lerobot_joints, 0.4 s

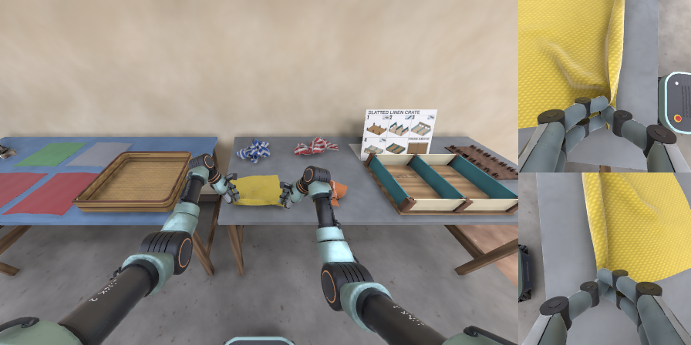R joints 31 -5 76 18 -91 8, 630 -109 49, 25 39 -89, 97 -11 22, 0, tips 0 -3 145, 12 -1 146, -12 3 147. L joints 45 -3 54 25 -95 8, 642 107 53, 3 -45 -89, -100 -6 0, 0, tips 0 5 142, 12 -4 144, -12 -6 145. Torso joints 682. Base. Head 0 42. Camera 136 0 671, 74 0 -67, 0 -100 0
{"right_j1.pos": 31.0, "right_j2.pos": -5.0, "right_j3.pos": 76.1, "right_j4.pos": 18.1, "right_j5.pos": -90.9, "right_j6.pos": 8.4, "right_grip.pos": 0, "right_thumb_x.pos": 0.0, "right_thumb_y.pos": -3.4, "right_thumb_z.pos": 145.2, "right_index_x.pos": 11.5, "right_index_y.pos": -0.6, "right_index_z.pos": 146.2, "right_middle_x.pos": -11.5, "right_middle_y.pos": 3.5, "right_middle_z.pos": 147.4, "left_j1.pos": 44.9, "left_j2.pos": -2.6, "left_j3.pos": 53.6, "left_j4.pos": 25.2, "left_j5.pos": -95.1, "left_j6.pos": 8.4, "left_grip.pos": 0, "left_thumb_x.pos": 0.0, "left_thumb_y.pos": 4.6, "left_thumb_z.pos": 141.8, "left_index_x.pos": 11.5, "left_index_y.pos": -4.2, "left_index_z.pos": 143.9, "left_middle_x.pos": -11.5, "left_middle_y.pos": -5.5, "left_middle_z.pos": 144.5, "t1.pos": 681.7, "forward.pos": 0.0, "left.pos": 0.0, "turn_left.pos": 0.0, "pan.pos": 0.0, "tilt.pos": 41.9}

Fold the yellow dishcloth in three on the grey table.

{"right_j1.pos": 26.5, "right_j2.pos": -5.7, "right_j3.pos": 83.3, "right_j4.pos": 17.1, "right_j5.pos": -93.2, "right_j6.pos": 9.6, "right_grip.pos": 0, "right_thumb_x.pos": 0.0, "right_thumb_y.pos": 10.2, "right_thumb_z.pos": 137.9, "right_index_x.pos": 11.5, "right_index_y.pos": -10.6, "right_index_z.pos": 140.7, "right_middle_x.pos": -11.5, "right_middle_y.pos": -10.2, "right_middle_z.pos": 141.0, "left_j1.pos": 40.4, "left_j2.pos": -3.0, "left_j3.pos": 61.4, "left_j4.pos": 24.9, "left_j5.pos": -98.5, "left_j6.pos": 9.2, "left_grip.pos": 0, "left_thumb_x.pos": 0.0, "left_thumb_y.pos": -16.2, "left_thumb_z.pos": 128.8, "left_index_x.pos": 11.5, "left_index_y.pos": 11.6, "left_index_z.pos": 135.8, "left_middle_x.pos": -11.5, "left_middle_y.pos": 12.2, "left_middle_z.pos": 135.1, "t1.pos": 681.7, "forward.pos": 18.8, "left.pos": -8.8, "turn_left.pos": 0.9, "pan.pos": -0.1, "tilt.pos": 41.9}
